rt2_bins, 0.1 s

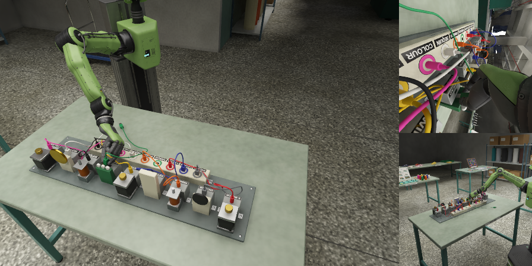R 621 -521 101, 36 -72 -59, 88 47 -4, 4, tips 15 33 124, 16 58 125, 7 45 63, -11 44 56. Base. Camera 1342 -663 796, -58 49 -66, 65 76 -1

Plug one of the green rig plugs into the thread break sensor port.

0 127 128 126 127 129 127 255 128 128 128 128 128 128 128 128 128 128 128 128 128 128 128
